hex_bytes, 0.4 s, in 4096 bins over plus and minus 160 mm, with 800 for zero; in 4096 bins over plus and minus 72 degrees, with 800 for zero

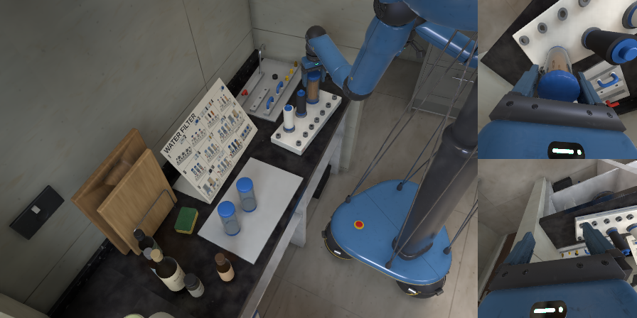R 460 995 1193, -23 95 18, -62 0 -79, 94. L 179 1067 1220, -1 100 1, -97 -1 -25, 71. Base. Camera 1988, -11 79 61, 99 13 0

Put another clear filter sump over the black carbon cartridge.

8008008008008008000008088097FB7FA8062C33EF800800800
